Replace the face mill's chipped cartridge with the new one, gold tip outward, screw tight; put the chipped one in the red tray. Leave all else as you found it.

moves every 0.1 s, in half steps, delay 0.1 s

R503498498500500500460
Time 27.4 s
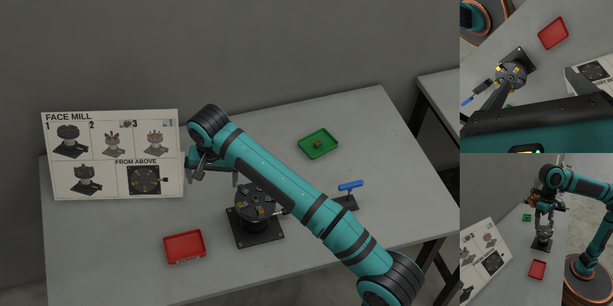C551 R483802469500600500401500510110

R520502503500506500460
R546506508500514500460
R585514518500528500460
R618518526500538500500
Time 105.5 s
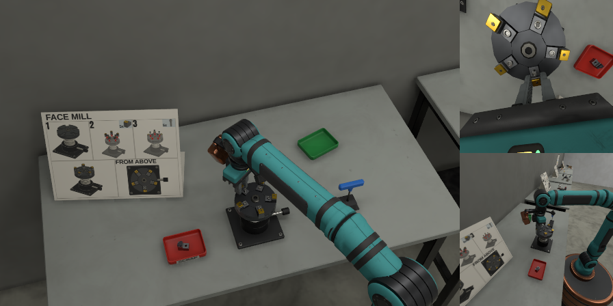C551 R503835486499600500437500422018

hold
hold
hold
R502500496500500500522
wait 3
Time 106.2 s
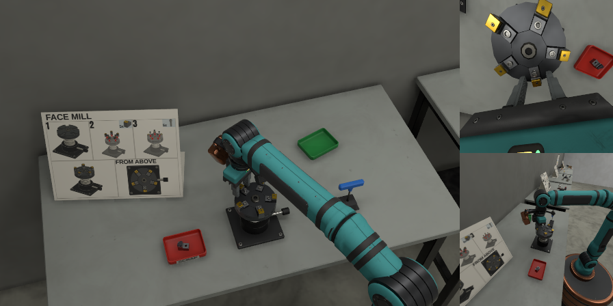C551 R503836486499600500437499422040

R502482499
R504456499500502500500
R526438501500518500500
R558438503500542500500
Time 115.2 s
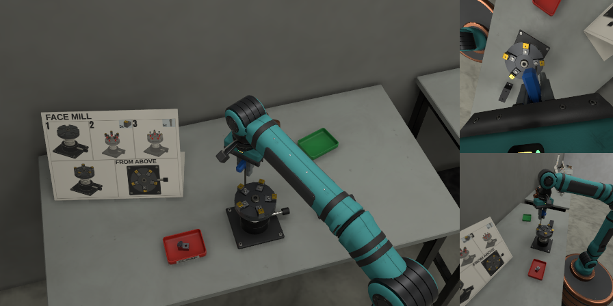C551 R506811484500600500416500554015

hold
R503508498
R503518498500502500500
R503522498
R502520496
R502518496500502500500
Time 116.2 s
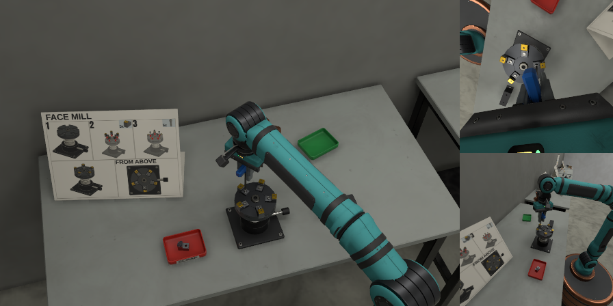C551 R506817484500600500425500566015

R503500498502638499500
R503500498502642499500
R502500499500642497500
R502500499499642498500
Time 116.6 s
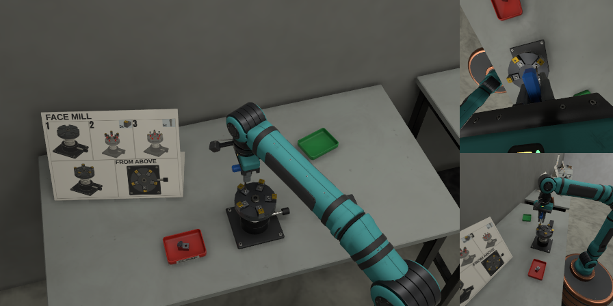C551 R506817484500600501484499599015

R502498499499634498500
R503492498500596500500
R503486498500544500500
R503484498500472500500
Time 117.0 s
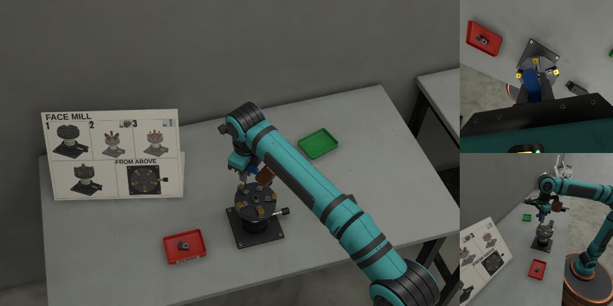C551 R506817484500600499561500580015

R503486498502416499500
R502494499500378500500
R502496499501366502500
R502498499501364502500
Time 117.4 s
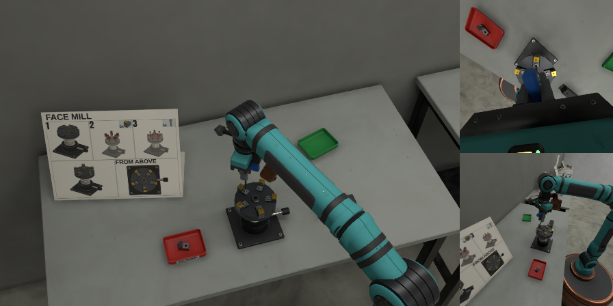C551 R506815484501600500528500596015

R503498498501362502500
R502498496500362500500
R500496497500362500500
R500496497500362500500
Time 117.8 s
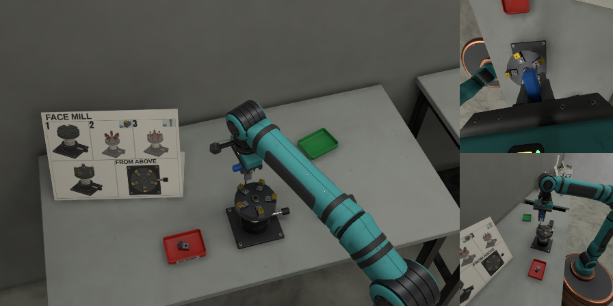C551 R506815484500600500450500587015

R502496499501362502500
R503498498501362502500
R503498498501362502500
R502498496500362500500
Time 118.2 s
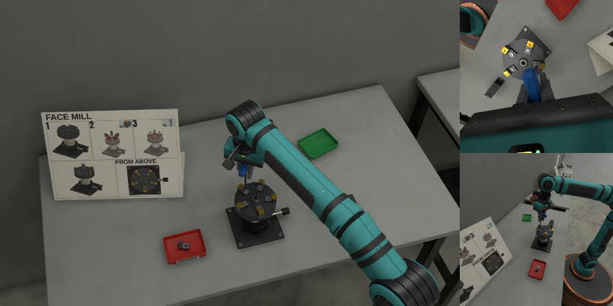C551 R506815484500600500403500524015

R500496497500362500500
R500496497500364500500
R502496499500364503500
R503498498500362503500
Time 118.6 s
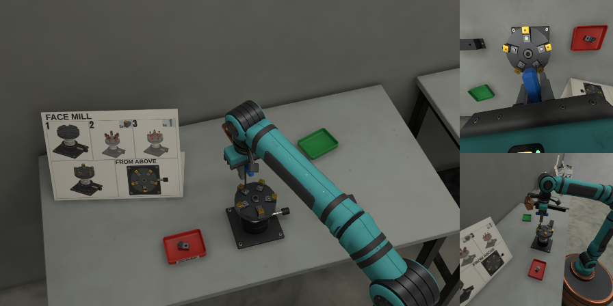C551 R506815484500600500416500446015

R503498498498362501500
R503498498500362500500
R500496497500362500500
R500496497500362500500
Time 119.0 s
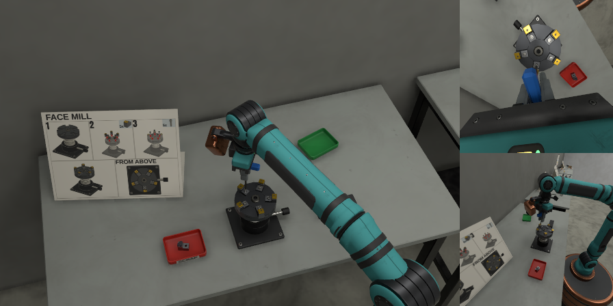C551 R506815484500600500480500402015

R502496496498362501500
R503498498498362501500
R503498498498362501500
R502498499500362500500
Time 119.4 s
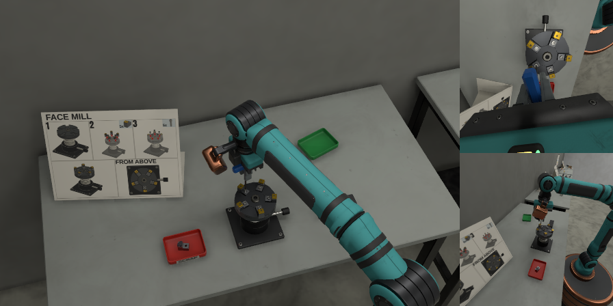C551 R506815484500600500557500418015

R502496499500362500500
R502496499500390500500
R503496498500434500500
hold
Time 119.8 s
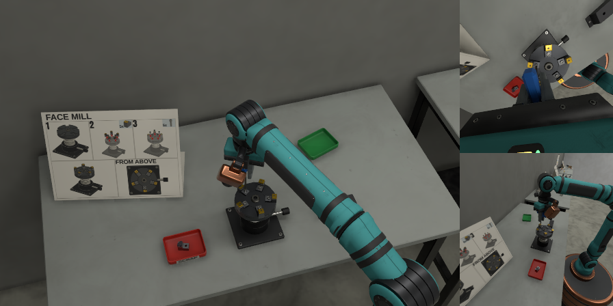C551 R506815484500600499598500483015

hold
hold
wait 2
R500498497500498500500
hold
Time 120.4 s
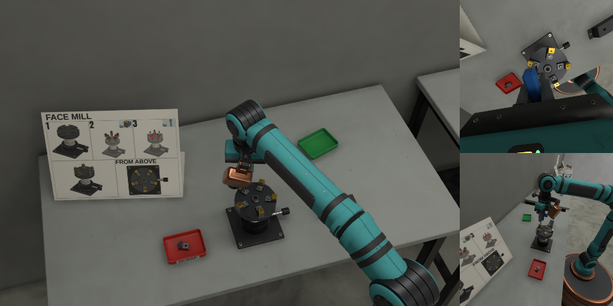C551 R506815484500600499600500494015

hold
hold
R503506498
R500512497500508500500
R500512497500546500500
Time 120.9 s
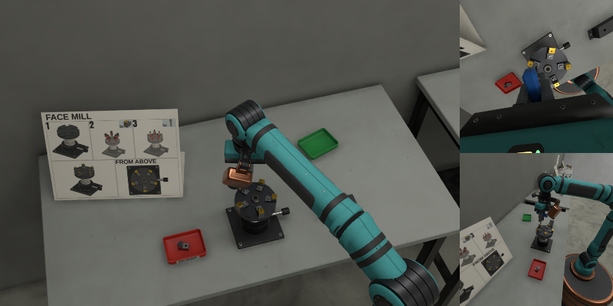C551 R506815484500600499600500495015

R500506497502588499500
R500502497502622499500
R502502499500634500500
R502502499501638502500
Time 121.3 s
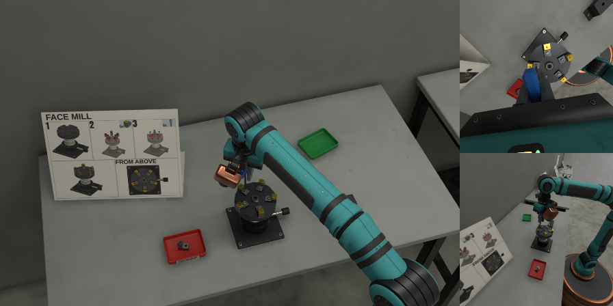C551 R505817484501600500590499456015

R503502498501638502500
R503502498503638500500
R502502499500638500500
R502502499500638500500
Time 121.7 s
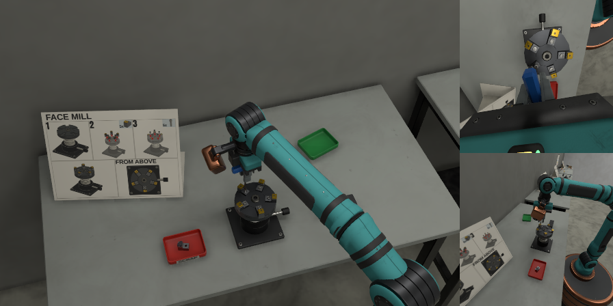C551 R505817484500600500521500402015

R502502499500640500500
R502502496502640499500
R503502498502640499500
R503502498500638500500
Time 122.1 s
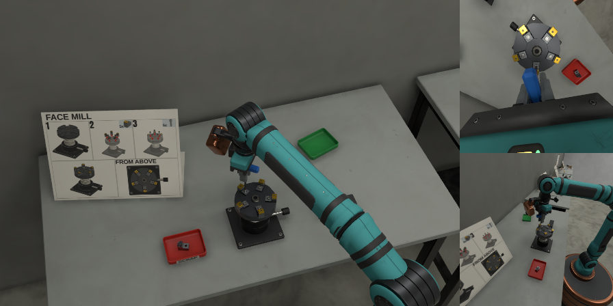C551 R506817484499600500452500412015

R502502499500638500500
R503502498499638498500
R500502497499638498500
R502502496499638498500
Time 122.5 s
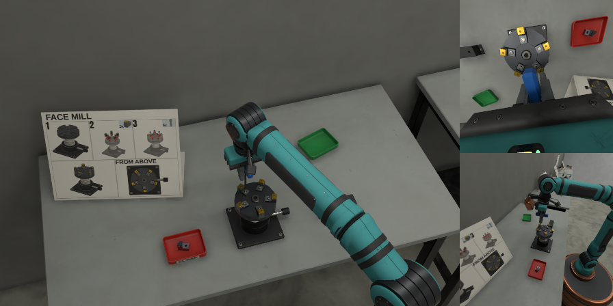C551 R506817484499600500404499474015

R502502496499638498500
R502502496500640500500
R502502496499640498500
R502502496499640498500
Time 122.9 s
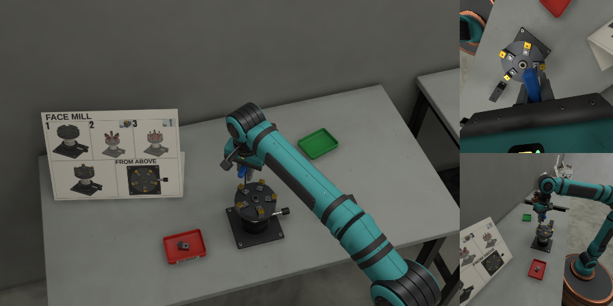C551 R506817484500600501414499552015

R500502497499638498500
R500502497500638500500
R500502497500638500500
R500502497498638501500
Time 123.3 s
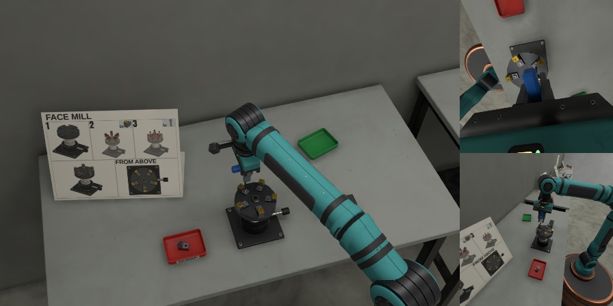C551 R506817484501600501479499598015

R502502499498638501500
R502496499498612501500
R502490499
R502486496500500500500
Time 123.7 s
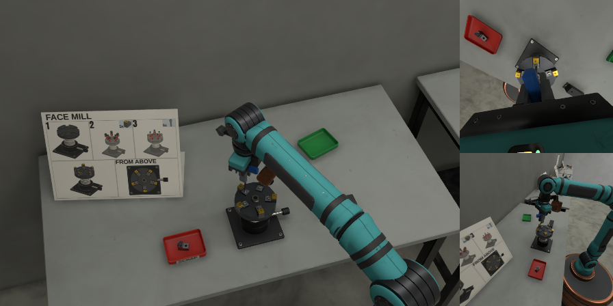C551 R506817484501600500558500581015

R502486496501436502500
R502490496501390502500
R502496499501368502500
R502498499500364500500
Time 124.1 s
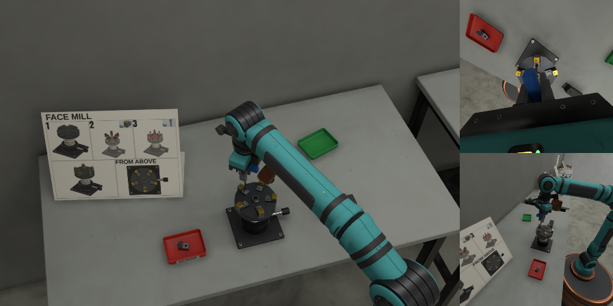C551 R506815484500600500536500593015

R502498499500364500500
R503496498500362500500
R503496498500362500500
R502496499501362502500
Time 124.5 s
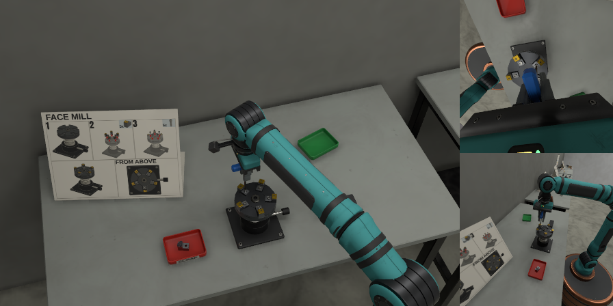C551 R506815484500600500458500591015

R502498499501362502500
R502498499501362502500
R502498496500362500500
R502496496500362500500
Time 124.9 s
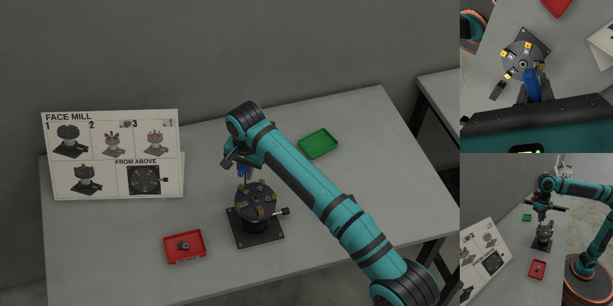C551 R506815484500600500405500532015

R500496497500362500500
R502496499498362501500
R502498499498362501500
R503498498498362501500
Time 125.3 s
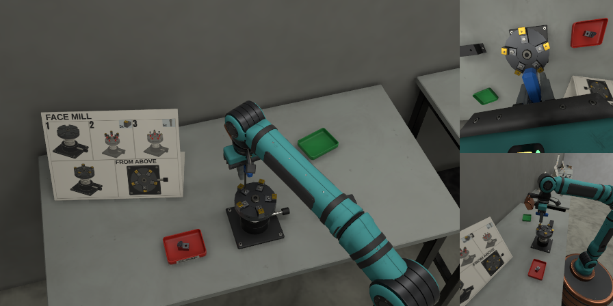C551 R505815484500600500412500453015

R502498496500362503500
R502496496500364503500
R502496496501364502500
R502496499500362500500
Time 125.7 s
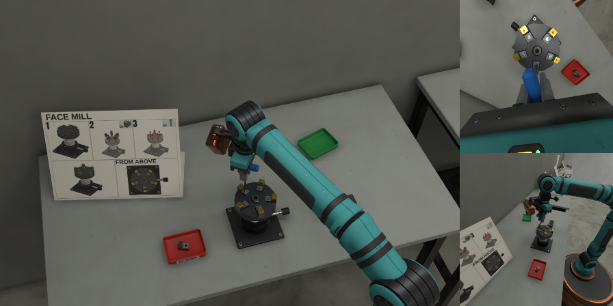C551 R505815484500600500473500404015

R502498499500362500500
R502498499500362500500
R503498498500362500500
R502496496500362500500
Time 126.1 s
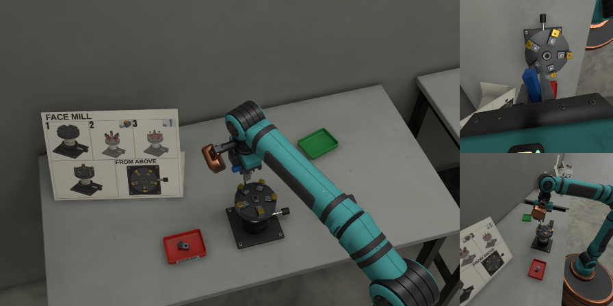C551 R505815484500600500551500414015

R502496496500362500500
R500496497500376500500
R503498498500416500500
hold
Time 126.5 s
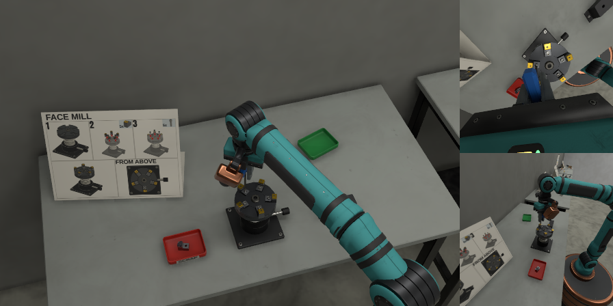C551 R505815484500600500597500476015

R503498498499488498500
hold
hold
R502504499
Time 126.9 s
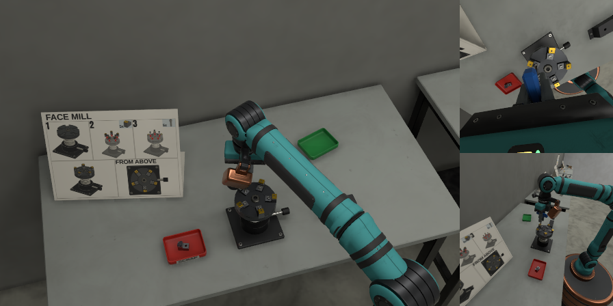C551 R506815484500600500600500494015

R502510499501506502500
R502512499501544502500
R500506497500588500500
R500502497500622500500
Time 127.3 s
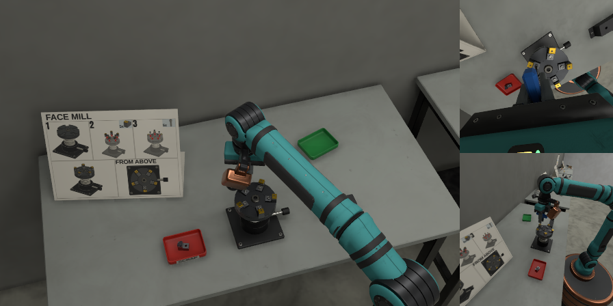C551 R506817484500600500598500482015

R500502497500634500500
R500502497500638500500
R500502497501638502500
R500502497500640500500
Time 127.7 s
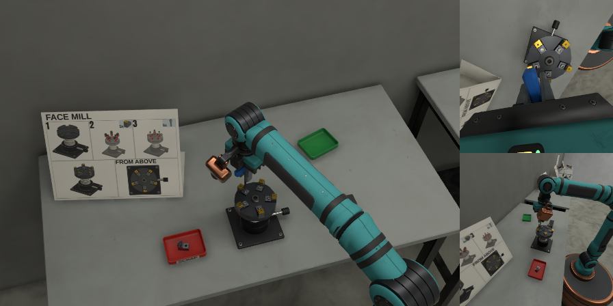C551 R505817484500600500566500425015

R500502497500640500500
R500502497500640500500
R502502499500638500500
R502502499501638502500
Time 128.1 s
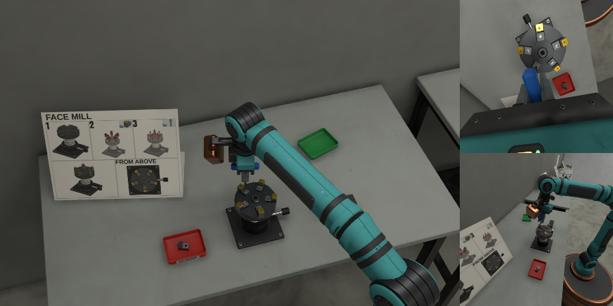C551 R505817484500600500491500400015

R502502499500638500500
R500502497502640499500
R500502497502640499500
R500502497502640499500
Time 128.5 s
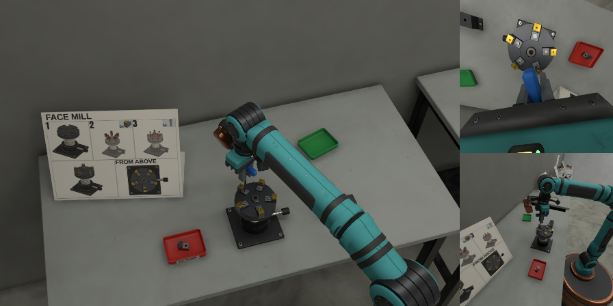C551 R505817484500600500416500446015

R500502497500638500500
R502502499500638500500
R500502497500638500500
R500502497500640500500
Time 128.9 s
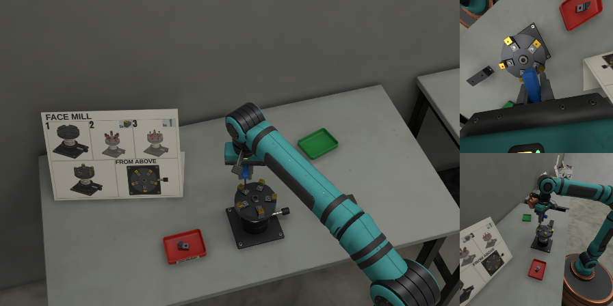C551 R505817484500600500401500514015

R500502497500640500500
R500502497500640500500
R500502497500638500500
R500502497500638500500
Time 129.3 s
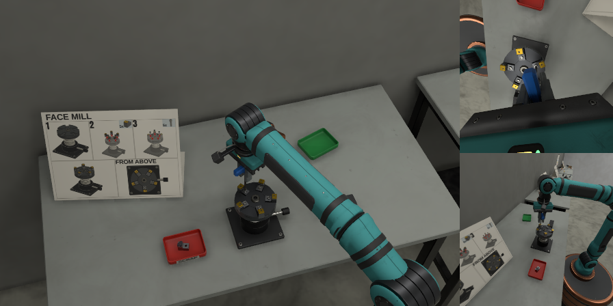C551 R506817484501600501442500582015

R500502497498638501500
R500502497500640503500
R502502499500640503500
R500498497501612502500
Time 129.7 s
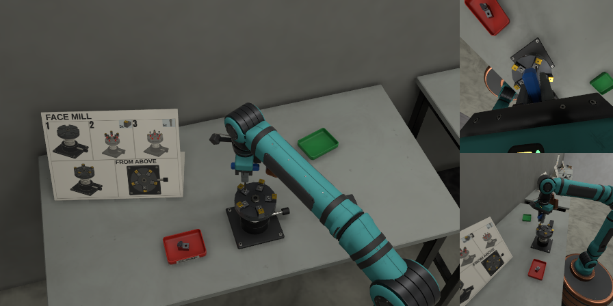C551 R506817484501600500519499598015

R502490499498566501500
R500486497498498501500
R502486499498436501500
R500490497501390502500
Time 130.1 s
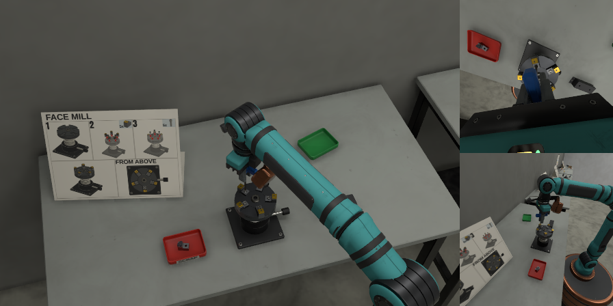C551 R506816484501600500561500579015

R503496498501370502500
R502496499501364502500
R502496499500362500500
R500496497500362500500
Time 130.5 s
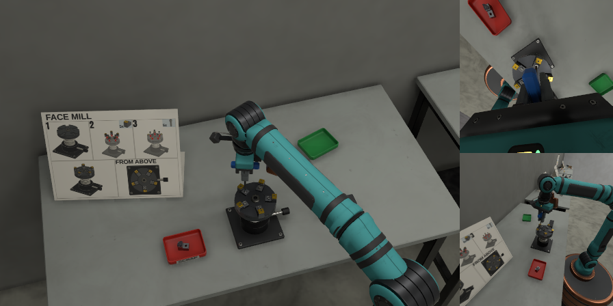C551 R506816484500600500487500599015

R500498497500362500500
R502498496501362502500
R503498498501362502500
R503498498501362502500
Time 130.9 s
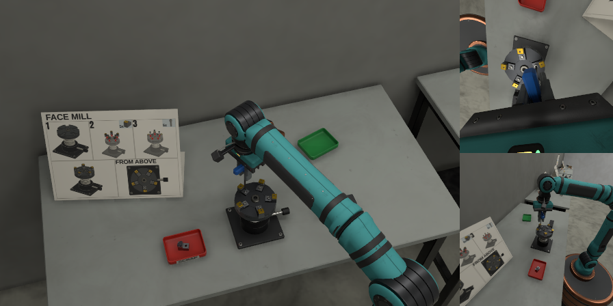C551 R505816484500600500425500567015

R502496499500362500500
R500496497500362500500
R500496497500362500500
R502498496500364503500
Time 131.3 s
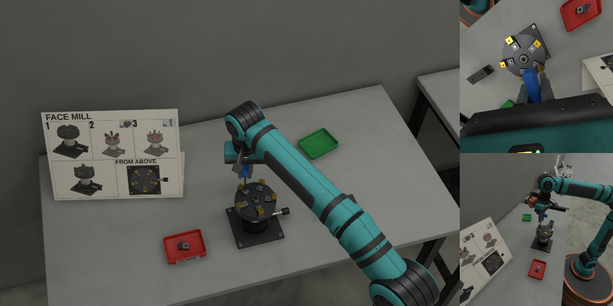C551 R505816484500600500400500492015

R503498498500364503500
R503498498500362503500
R503496498500362500500
R502496496500362500500
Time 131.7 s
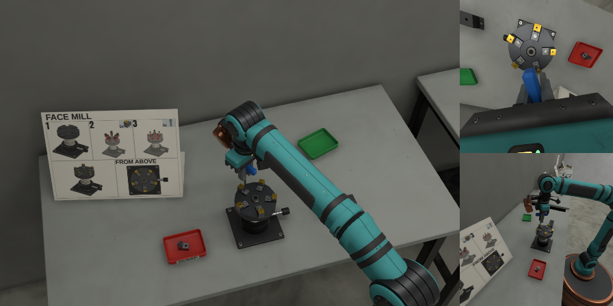C551 R505816484500600500437500423015

R502496496500362500500
R503498498498362501500
R503498498498362501500
R502498499498362501500
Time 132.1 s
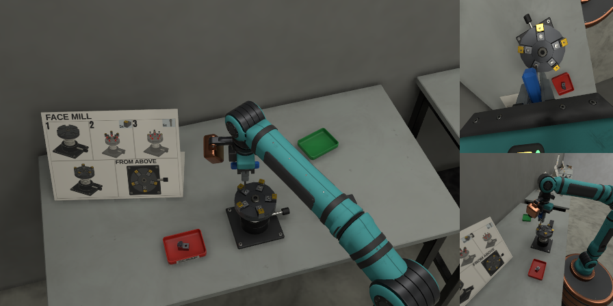C551 R505816484500600500523500403015

R500498497500362500500
R502496499500362500500
R503496498500362500500
R503496498500376500500
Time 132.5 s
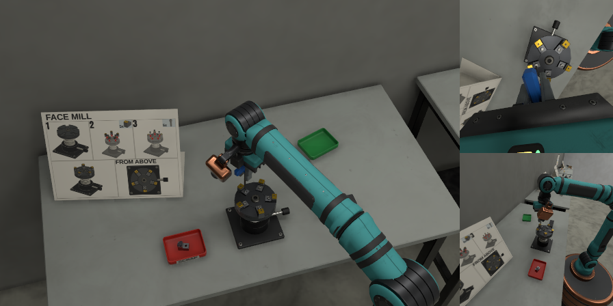C551 R505816484500600500586500449015

R503498498500416500500
R500498497500458500500
hold
hold
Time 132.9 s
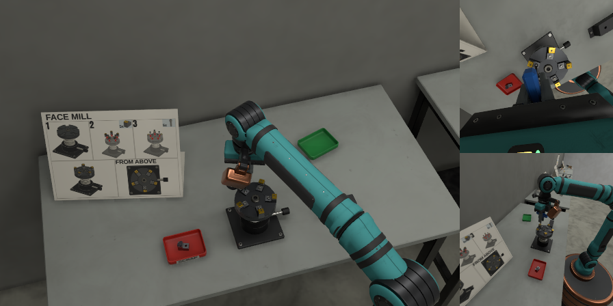C551 R506816484500600500600500493015

R503496498
hold
R503502498
R503510498
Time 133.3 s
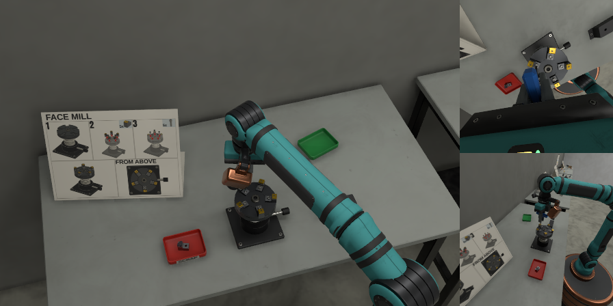C551 R506816484500600500600500494015

R503512498500532500500
R503508498500576500500
R500502497500614500500
R500502497500632500500
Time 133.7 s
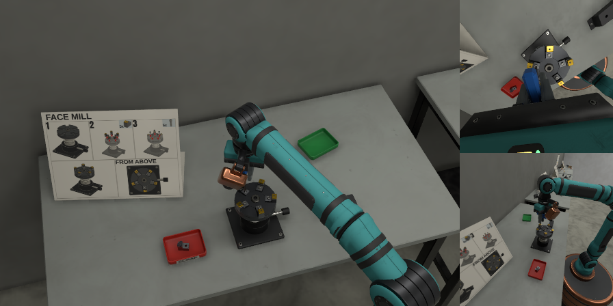C551 R506817484500600500596500470015

R500502497500638500500
R500502497500638500500
R503502498500640500500
R502502499500638500500
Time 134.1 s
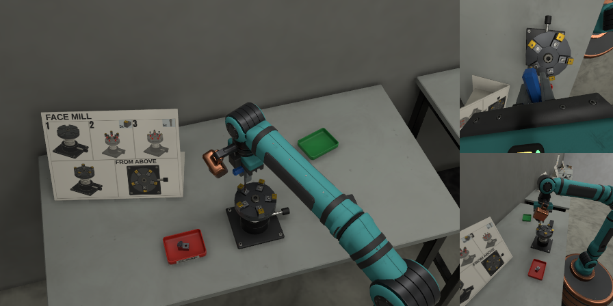C551 R506817484500600500546500411015

R502502496500640500500
R500502497502638499500
R500502497502640499500
R500502497500638500500
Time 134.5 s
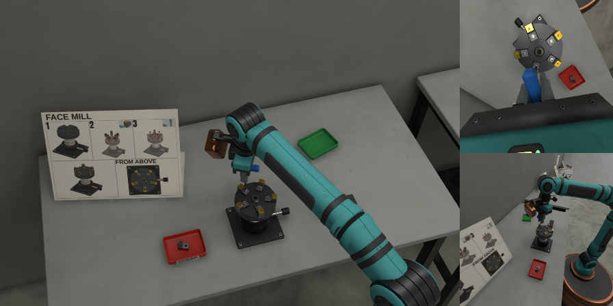C551 R505817484500600500467500405015

R502502499500640500500
R502502499500640500500
R500502497500640500500
R502502496500638500500
